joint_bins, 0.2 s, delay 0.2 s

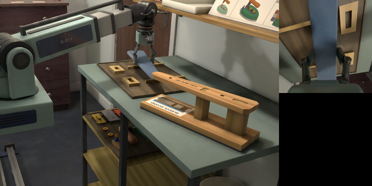R joints -13 100 60 76 0 -100 -63, 622 136 79, 0 0 -100, -97 24 0, 66. Torso joints 510. Base. Camera -73 -1108 506, 44 81 -38, 89 -46 5

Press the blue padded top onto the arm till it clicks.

136 132 126 126 127 124 149 149 128 128 128 128
